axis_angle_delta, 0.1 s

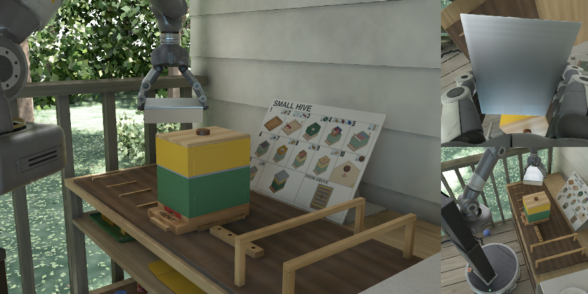R 705 -58 263, 0 1 -100, 44 -90 -1, 152, tips 0 -88 176, 30 99 174, 0 99 174, -30 98 174. Base. Camera -542 -611 445, 93 30 -23, 30 -95 0

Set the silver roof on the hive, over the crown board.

position: -3.6 -2.2 1.4; rotation: -0.02 0.05 -1.00 9.0; gripper: 14.7; thumb: 0.0 3.1 0.7; index: 0.0 -1.4 0.6; middle: 0.0 -1.5 0.6; ring: 0.0 -1.4 0.5
base: 0.0 0.0 0.0
